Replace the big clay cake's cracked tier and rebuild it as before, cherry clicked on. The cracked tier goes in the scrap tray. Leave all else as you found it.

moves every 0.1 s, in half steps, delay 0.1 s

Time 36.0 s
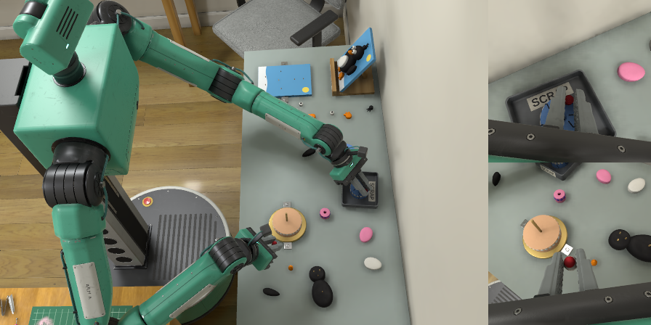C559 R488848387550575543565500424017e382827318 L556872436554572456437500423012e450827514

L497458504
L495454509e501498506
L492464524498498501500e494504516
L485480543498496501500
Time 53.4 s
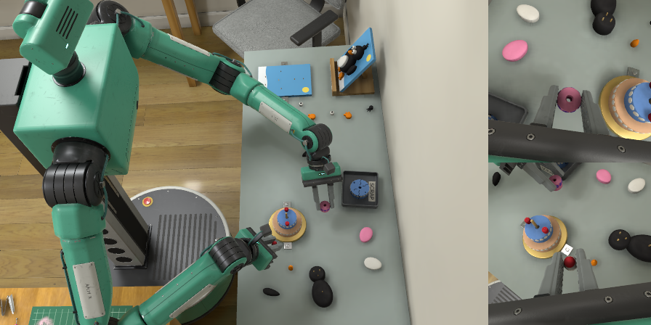C559 R488848387550575543565500424017e382826318 L522863420508575435401500487030e451826522

L446448508e488512526
L425472510
L412488511
L411500510
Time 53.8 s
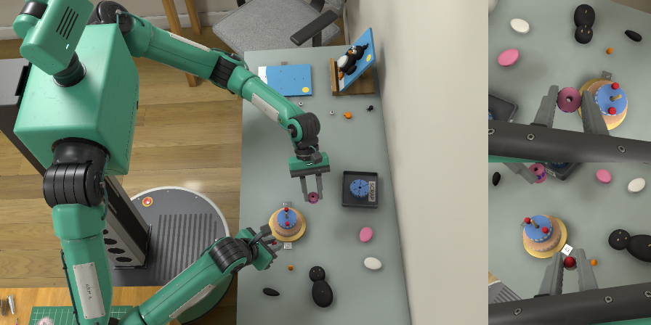C559 R488848387550575543565500424017e382827318 L511852422509575435401500487030e449827529

L420500510500500500500
L439500507
L460500504
L481500502
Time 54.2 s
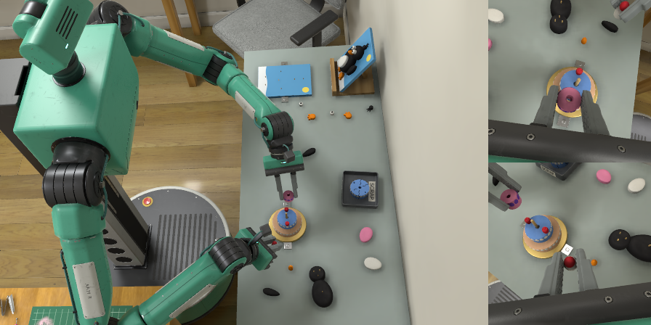C559 R488848387550575543565500424017e382827318 L495851423509575435401500487030e442832536

hold
hold
L498500492
L499500480
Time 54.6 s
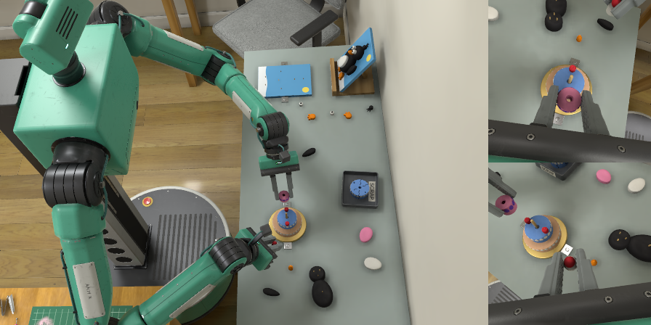C559 R488848387550575543565500424017e382827318 L493852423509575435401500487030e441833537

L501502466
L504504458
L502502463
L501502475
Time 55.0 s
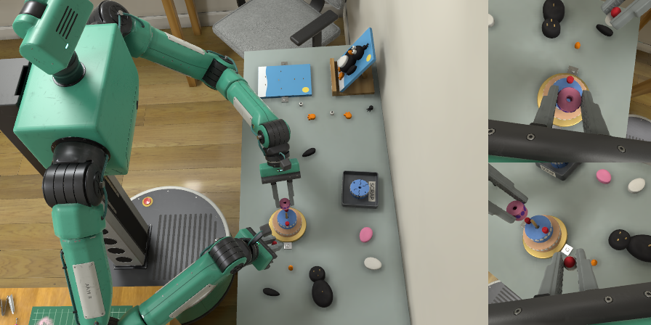C559 R488848387550575543565500424017e382827318 L493853416508575435401500487030e443833530

L499506489
L497510499e493506490
L496514502
L498520501
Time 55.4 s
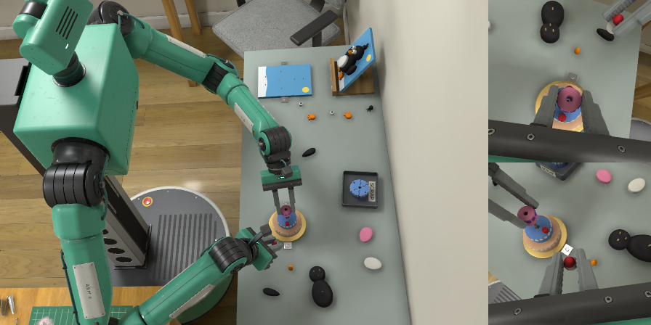C559 R488848387550575543565500424017e382827318 L494854413509575435401500487030e443833527

L499526503
L499530503
L499526503
L496518502
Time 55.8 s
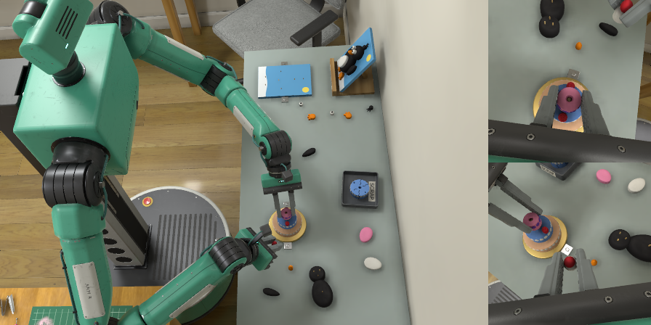C559 R488848387550575543565500424017e382827318 L494860413508575435401500487030e441835527

hold
L499500503
hold
hold
L499498503500500500515
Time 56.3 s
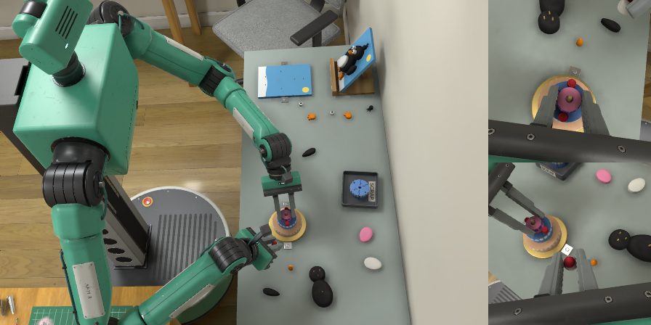C559 R488848387550575543565500424017e382826318 L493863413508575435401500487030e440836527

hold
hold
L498498501
R495498509 L496492506
R495500522 L496480515
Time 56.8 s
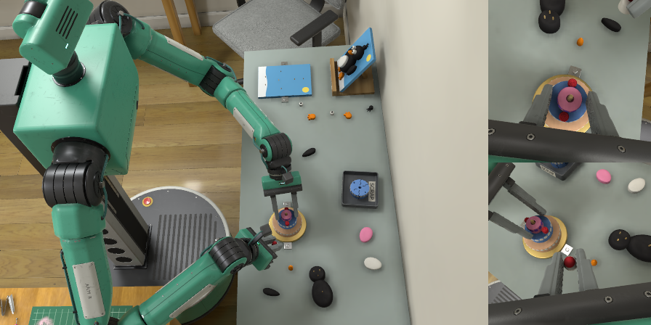C559 R488848387550575543565500424017e382827318 L494863413508575435401500487045e440835527

R495504545 L496464533
R493506568 L495448554
R495508580 L500444573
R498512579 L509450587
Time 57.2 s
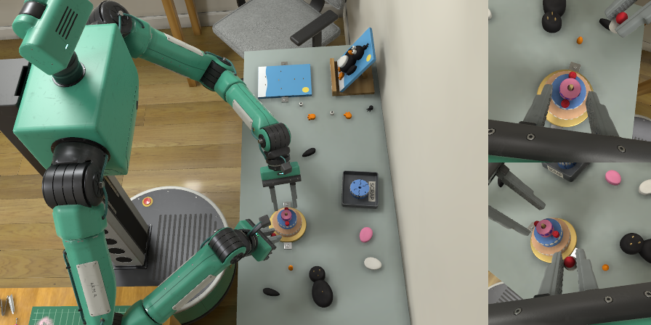C559 R487849394550576543565500424017e385831323 L493857418509575435401500487045e441834533

R504516563 L515458591e496482564
R510516539 L518462587e494482561
R510512520 L513470572e495484549
L509478551
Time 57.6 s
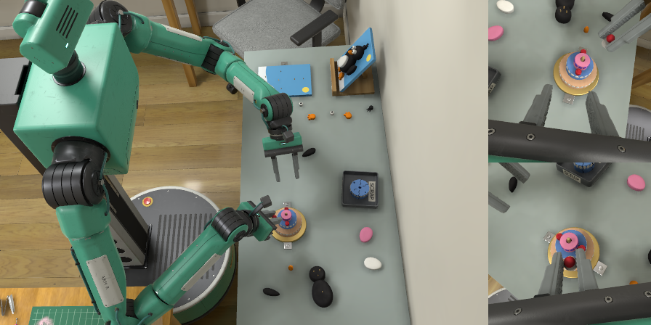C559 R488853409550576542565500424017e390839333 L496847436509575435401500487045e440830548

R498500501 L503486530
hold
L499498503
hold
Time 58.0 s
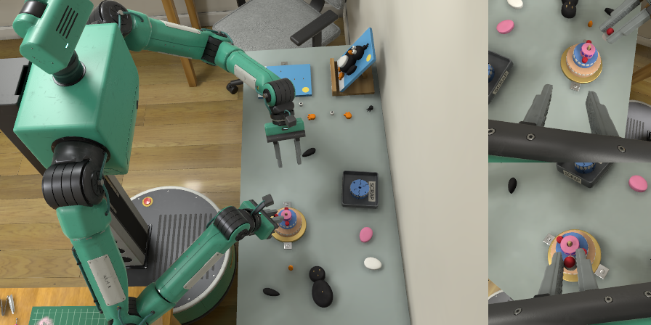C559 R489854410550575542565500424017e390839334 L498843446508575435401500487045e439828553

hold
R505500506
R512500512
R520500519
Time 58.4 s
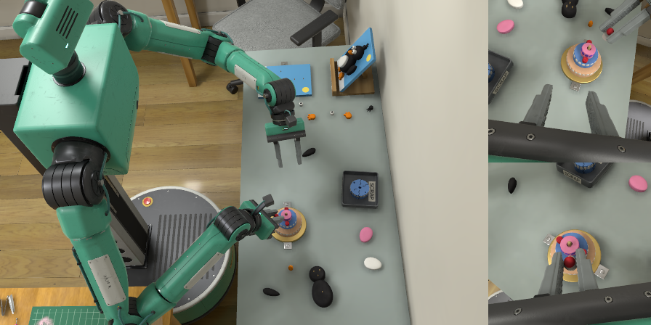C559 R489854411550576543565500424017e391839334 L498843446508575435401500487045e439828553

R527500524
R524502522
R514502515
R505504506
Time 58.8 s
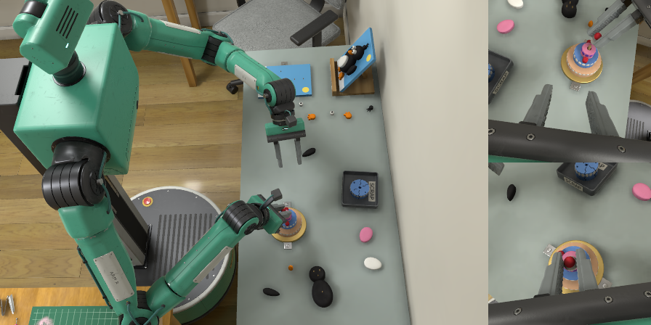C559 R494855415550576543565500424017e397841339 L498843446508575435401500487045e439828553

R501508502
R498512501
R498516501
R498518501
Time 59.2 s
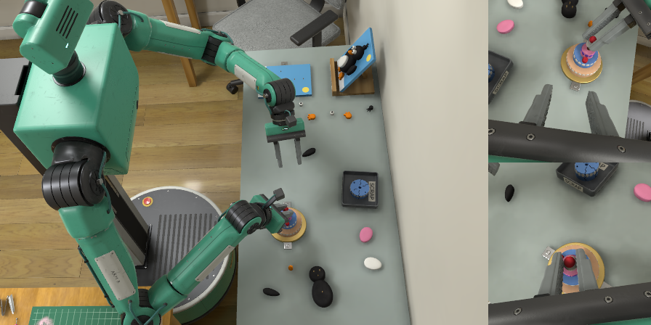C559 R496857416550575542565500424017e397842340 L498843446508575435401500487045e439828553

R498520501
R498518501
R498522501
R498522501
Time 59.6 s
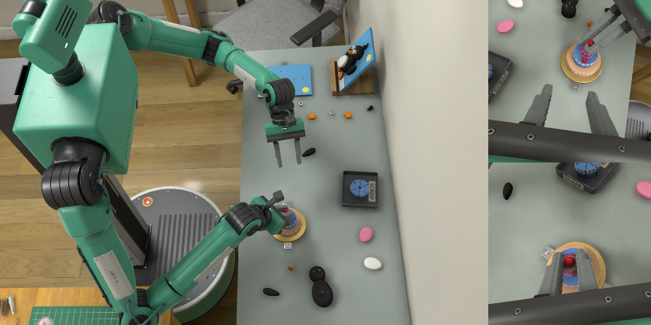C559 R496859416551575543565500424017e395842340 L498843446508575435401500487045e439828553

hold
hold
R497522499
R497520499
R497514499
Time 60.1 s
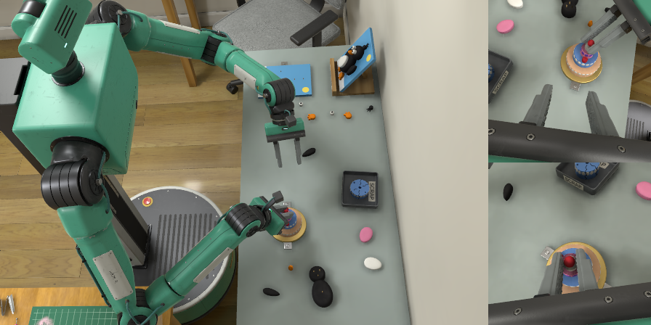C559 R496859416551574543565500424017e395842340 L498843446508575435401500487045e439828553

R497508499
R498502501
R498496501
hold
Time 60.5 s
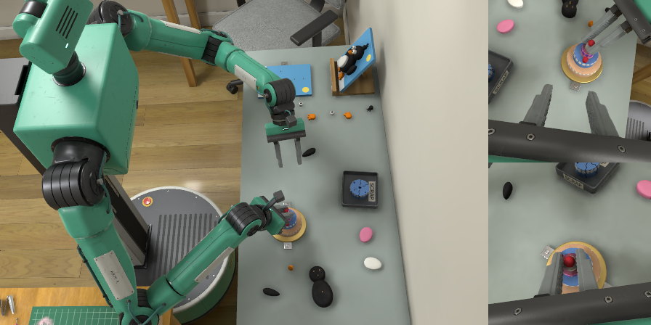C559 R496860416550575543565500424017e396842340 L498844446508575435401500487045e439828553

hold
R497494499500500500526
hold
hold
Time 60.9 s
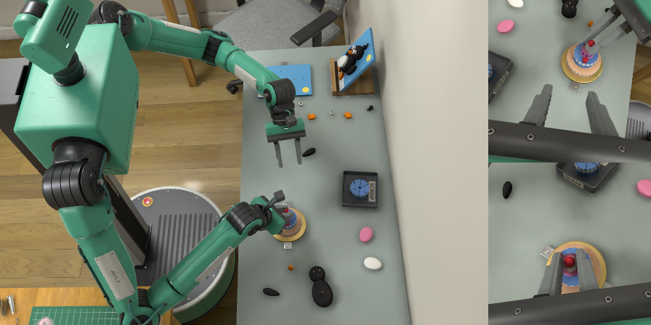C559 R496859416550575543565500424029e396842340 L498843446508575435401500487045e439828553

hold
R495494498
R488484493
R478470482
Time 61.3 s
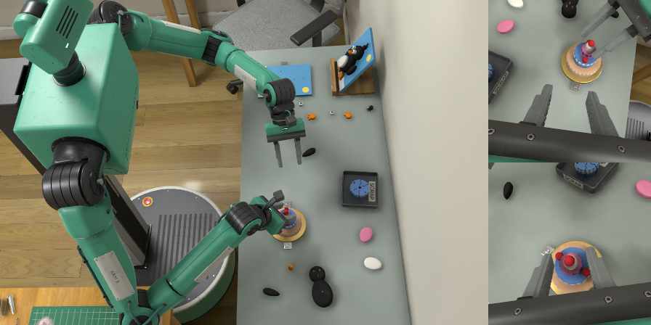C559 R495858416550576543565500424043e396842339 L498843446508575435401500487045e439828553

R466454467
R458448449
R456454432
R459464424e450456438
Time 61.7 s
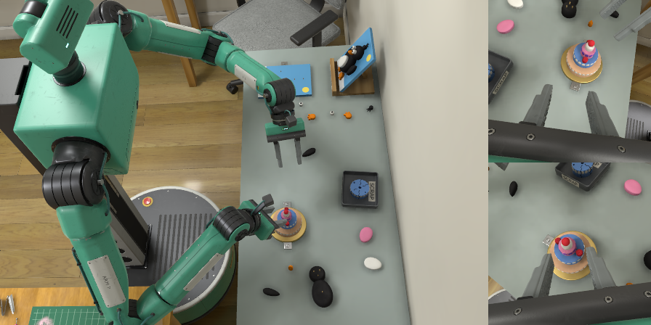C559 R488849407550575543565500424043e392837331 L498843446508575435401500487045e439828553

R462470425
R469476440
R479482457
R489490477
